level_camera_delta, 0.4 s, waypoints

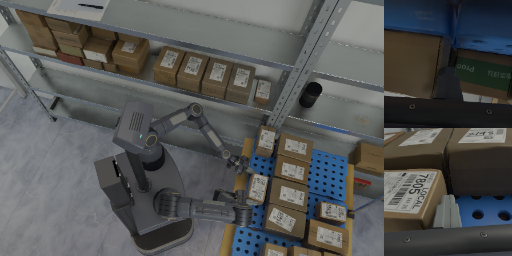R 401 1740 475, 94 33 -8, -10 6 -99, 0. L 421 1739 654, 84 33 -42, 43 7 90, 0. Base. Camera 2583, 2 87 49, 100 -2 0

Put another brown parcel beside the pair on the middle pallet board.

R496500494501497501501 L501499507499502501501 B500500500
